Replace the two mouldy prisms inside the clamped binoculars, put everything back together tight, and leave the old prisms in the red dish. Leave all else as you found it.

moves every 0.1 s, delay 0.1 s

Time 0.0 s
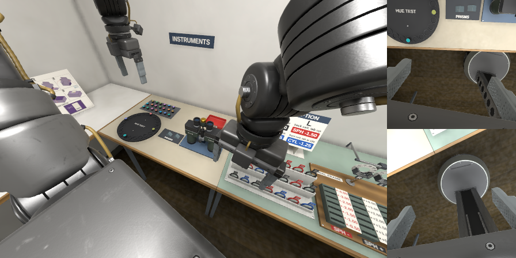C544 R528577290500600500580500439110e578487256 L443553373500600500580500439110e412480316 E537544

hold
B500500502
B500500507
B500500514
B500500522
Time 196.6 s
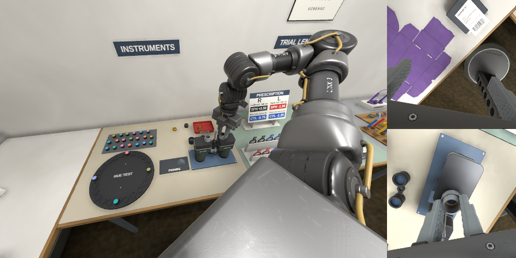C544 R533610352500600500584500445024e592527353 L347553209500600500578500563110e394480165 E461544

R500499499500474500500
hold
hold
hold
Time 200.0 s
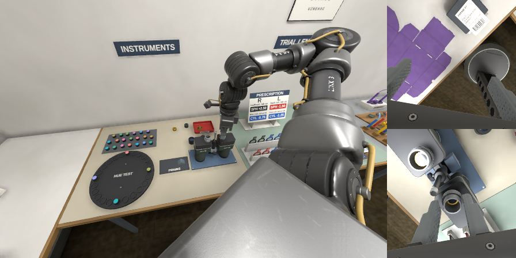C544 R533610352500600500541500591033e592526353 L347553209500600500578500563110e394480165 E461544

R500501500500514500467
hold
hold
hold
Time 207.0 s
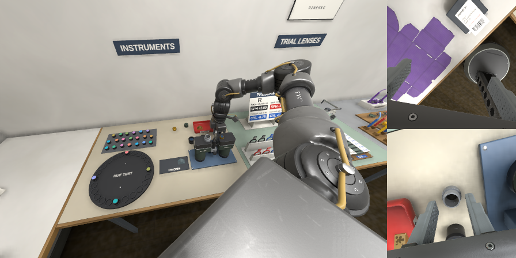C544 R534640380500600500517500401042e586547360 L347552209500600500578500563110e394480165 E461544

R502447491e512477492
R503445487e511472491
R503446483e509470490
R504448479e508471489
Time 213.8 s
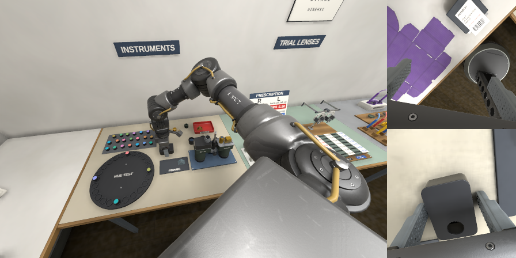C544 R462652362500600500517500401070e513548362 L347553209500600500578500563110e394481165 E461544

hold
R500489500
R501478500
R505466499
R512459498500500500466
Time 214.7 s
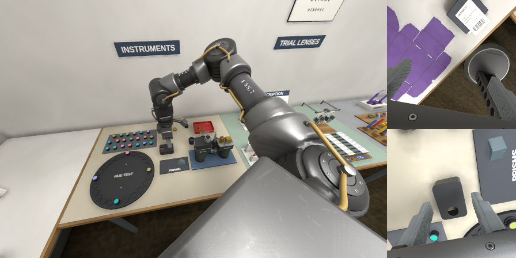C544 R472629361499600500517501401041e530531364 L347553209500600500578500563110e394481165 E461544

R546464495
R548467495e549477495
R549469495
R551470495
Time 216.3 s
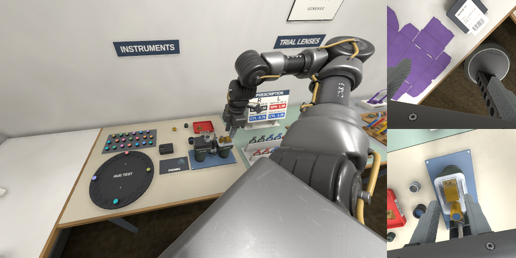C544 R542613354500600500517500401036e601534349 L346553209500600500578500563110e394480165 E461544

R500508500
R500504499
hold
hold
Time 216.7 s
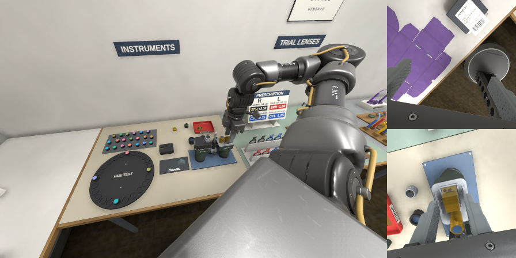C544 R542617354500600500517500401036e601535350 L346553209500600500578500563110e394480165 E461544

R500500500500500500464
hold
hold
hold
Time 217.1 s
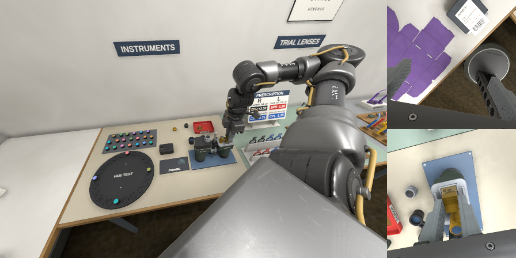C544 R542617354500600500517500401019e601535350 L347553209500600500578500563110e394480165 E461544

hold
hold
R500491500
R499483501
R495477504
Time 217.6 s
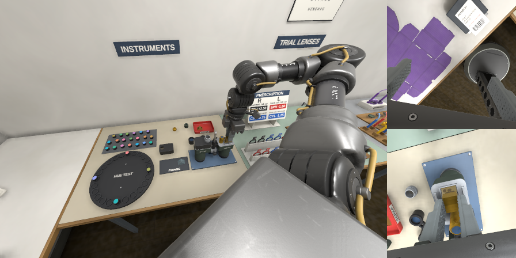C544 R542615354500600500517500401019e601534349 L347553209500600500578500563110e394480165 E461544

R489478509
R478487518
R468501526e464478514
R462514531e456483518
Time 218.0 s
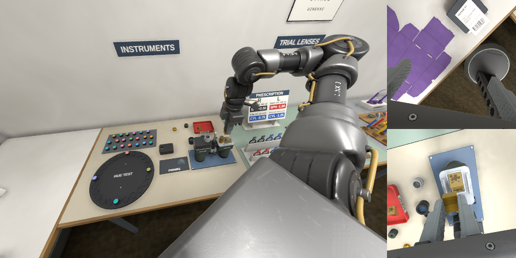C544 R536608359500600500517500401019e592527353 L346553209500600500578500563110e393481165 E461544

R461521532e454493519
R462526531
R463528531e455514520
R464530530e460519518
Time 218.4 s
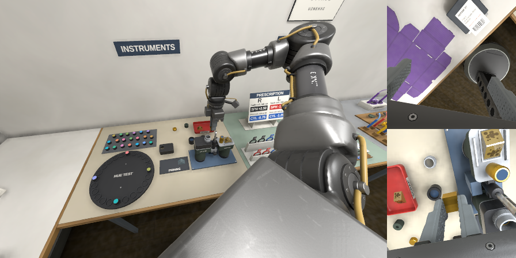C544 R521617372501600499517499401019e574526361 L347553209500600500578500563110e394480165 E461544

R465532529e459522516
R465534529e460526514
R465535528e459528512
R467536527
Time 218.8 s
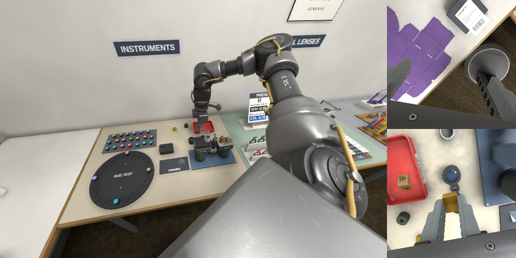C544 R506630383500600499517499401019e556536366 L347553209500600500578500563110e394480165 E461544

R470535525
R476534521e468529504
R482530516e474529502
R491523509
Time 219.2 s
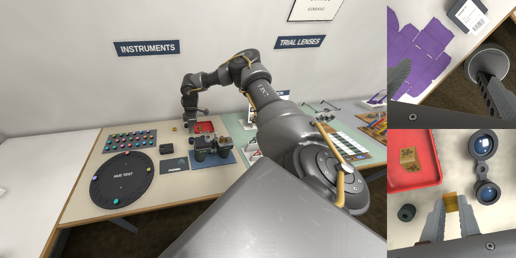C544 R495644392500600499517499402019e543547368 L347553209500600500578500562110e394480165 E461544

R497517503
R501509500
hold
hold
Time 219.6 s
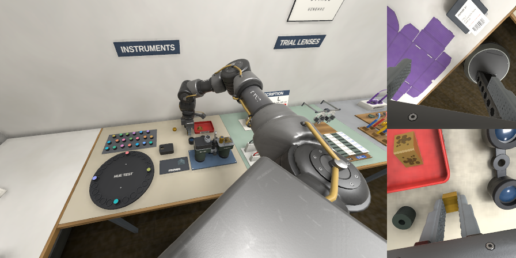C544 R493650394500600500517500402019e541551368 L347553209500600500578500562110e394481165 E461544

hold
R500500500500500500517
hold
hold
hold
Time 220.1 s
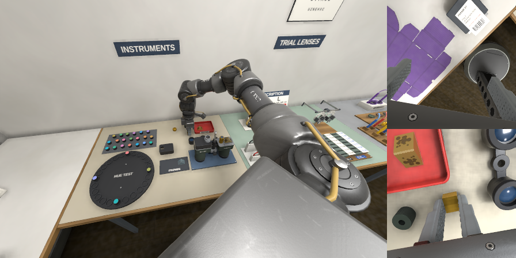C544 R493650394500600500517500402034e541551368 L347553209500600500578500563110e394481165 E461544

hold
R500500500
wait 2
R500491500
R502480499500500500503
R507467494
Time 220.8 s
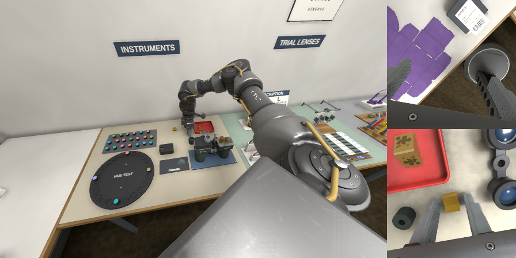C544 R493648394500600500517500402036e542548368 L347553209500600500578500563110e394481165 E461544

R515460487
R523457481
R529460477
R534464473
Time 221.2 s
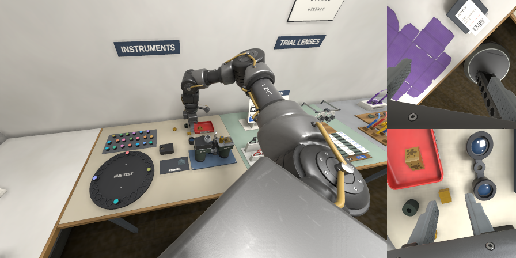C544 R500632388499600501517501401039e555539367 L347553209500600500578500563110e394481165 E461544

R536469471
R537472470e543481487
R538474469e540481485
R539476468499500499500e542487484
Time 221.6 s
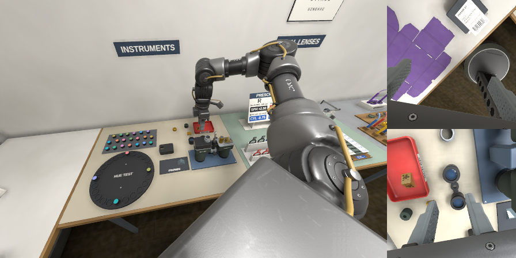C544 R514619377499600501517501402039e573531362 L346553209500600500578500563110e394480165 E461544

R540479467e543491482
R542484466e544495480
R542489466e543502479
R538497469
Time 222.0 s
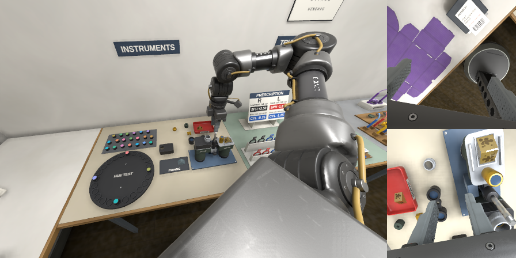C544 R530611364500600500517501401039e591530354 L347553209500600500578500563110e394481165 E461544

R533506473e531516485
R522516482e519514491
R511522491
R503521497
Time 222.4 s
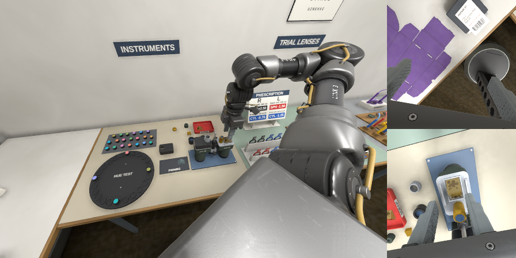C544 R541615354500600500517500401039e600535350 L346553209500600500578500563110e394480165 E461544

R501515499
R500509500
hold
hold
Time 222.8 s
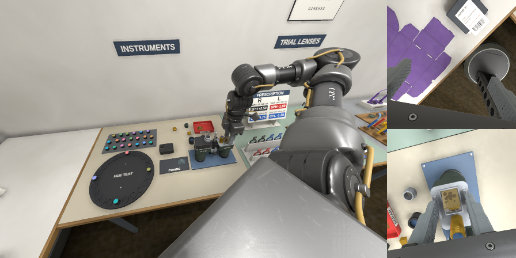C544 R542620354500600500517500401039e600537351 L347553209500600500578500563110e394480165 E461544

hold
R500500500500500500461
hold
hold
hold
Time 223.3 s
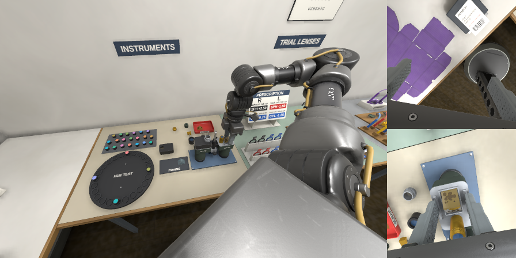C544 R542620354500600500517500401028e600537351 L347553209500600500578500563110e394480165 E461544

hold
hold
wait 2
R500492500
R500483500
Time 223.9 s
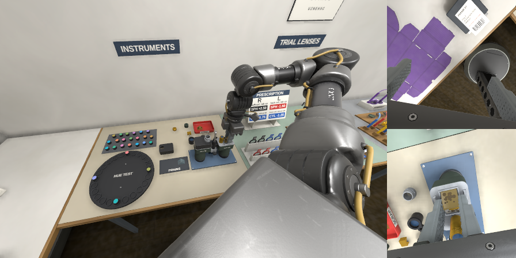C544 R542620354500600500517500401021e600537351 L347553209500600500578500563110e394480165 E461544

R500474500e501489496
R500471501e501481494
R498476506e498480496
R495485513
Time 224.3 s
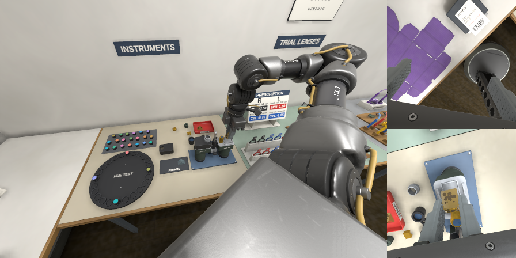C544 R542610354500600500517500401021e601531349 L346553209500600500578500563110e394480165 E461544

R491499524500501500500
R487511535
R485520542500501500500
R484524544e472498515
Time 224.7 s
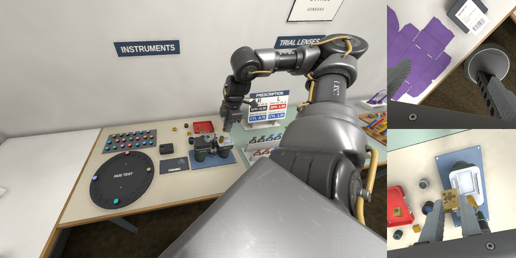C544 R538611365500600499516499401021e594529353 L347553209500600500578500562110e394481165 E461544

R484527543501501500500
R485528542e471511517
R485528541e472517517
R486530541e473521516
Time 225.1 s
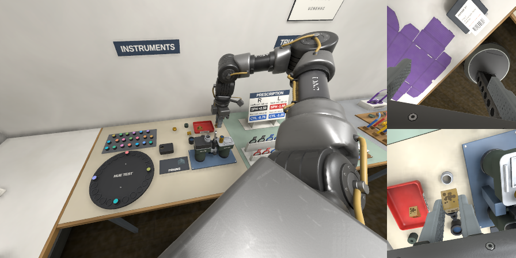C544 R532621382501600499515499401021e582532360 L347553209500600500578500563110e394480165 E461544

R485530541e470521515
R486530540501501500500e470524514
R487526535e470522512
R490523529
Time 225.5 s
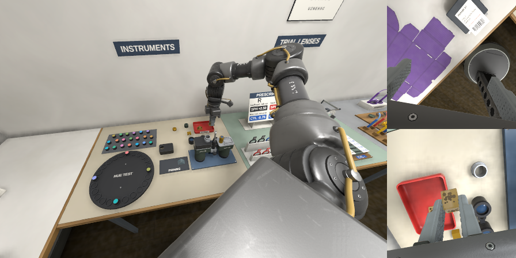C544 R526633399501600499514499401021e569541365 L347553209500600500578500563110e394480165 E461544

R492516521501501501500
R495512514
R497506507
hold
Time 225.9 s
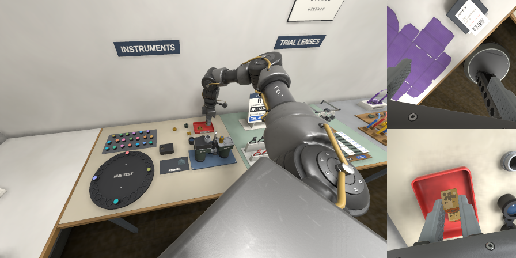C544 R523640406500600500513500401021e563545367 L347553209500600500578500562110e394481165 E461544

hold
hold
hold
R500511500
R500521500
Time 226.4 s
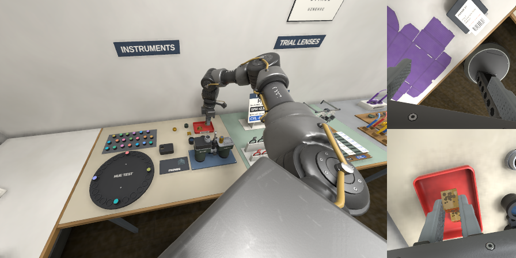C544 R523640407500600500513500401021e562546367 L347553209500600500578500563110e394481165 E461544

R500525500e497519502
R499519500e499519501 Le501500501
R500512500e500513500
hold
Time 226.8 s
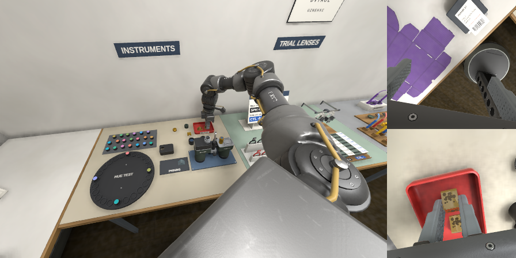C544 R523649407500600500513500401021e561553368 L347553209500600500578500562110e394481165 E461544

hold
hold
hold
R500500500500500500517
hold
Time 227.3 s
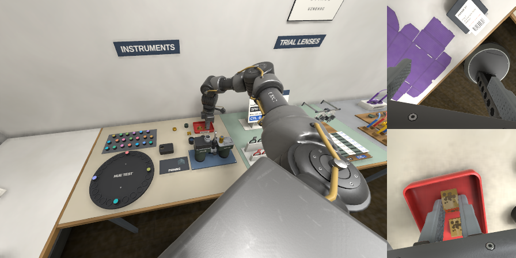C544 R523649407500600500513500401021e561552368 L347553209500600500578500563110e394480165 E461544

hold
hold
hold
hold
R500490500
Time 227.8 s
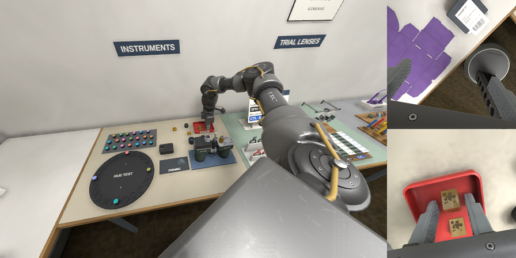C544 R523649407500600500513500401038e561552368 L347553209500600500578500563110e394480165 E461544

R500480498
R496472492
R491469483
R483465473500499500500
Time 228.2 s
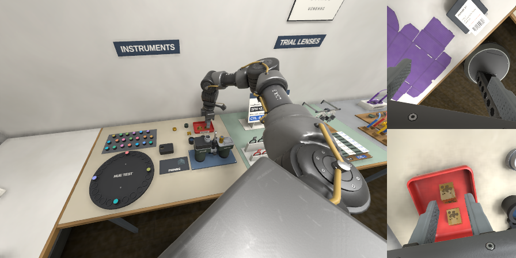C544 R521639404500600500513500401038e564547367 L346553209500600500578500563110e394480165 E461544

R479464465
R476464460e500473496
R476466457e494470496
R474469455499499499500e489469496
